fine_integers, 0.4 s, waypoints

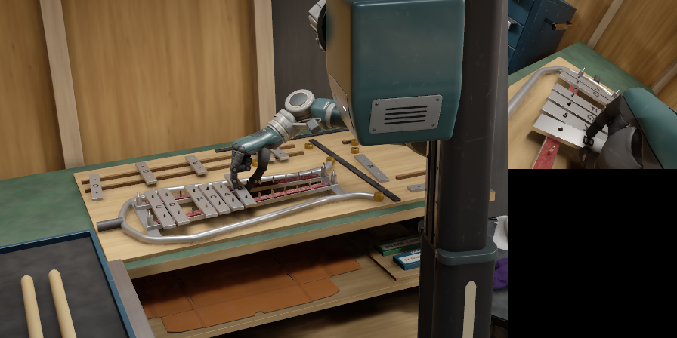R 238 -415 54, 33 22 -92, 89 25 38, 5, tips 15 34 123, 15 62 125, 6 45 62, -10 43 56, -22 42 51. Base. Camera 329 1115 692, -7 -93 -37, -99 10 -5
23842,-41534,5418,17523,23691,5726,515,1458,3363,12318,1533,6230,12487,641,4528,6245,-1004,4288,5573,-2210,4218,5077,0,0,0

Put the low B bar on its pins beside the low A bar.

23815,-41576,5312,17878,23738,6144,0,1405,4427,11993,1744,4859,12009,637,4545,6262,-1013,4303,5538,-2174,4224,5091,5,1,0
